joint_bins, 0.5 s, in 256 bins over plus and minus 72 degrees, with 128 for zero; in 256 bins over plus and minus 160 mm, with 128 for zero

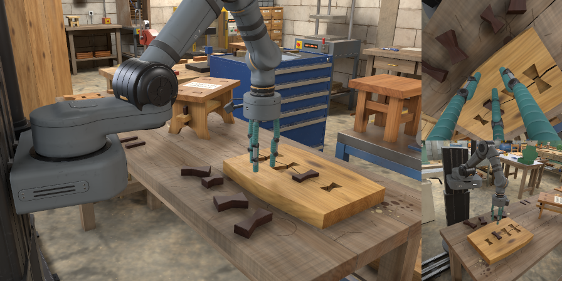R joints -6 -15 38 110 -9 35 -1, 554 145 84, 2 0 -100, -22 97 0, 54. Torso joints 799. Base. Camera 72 -774 534, 32 88 -35, 94 -34 0

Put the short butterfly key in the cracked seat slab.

114 119 121 162 134 99 161 108 128 128 128 128
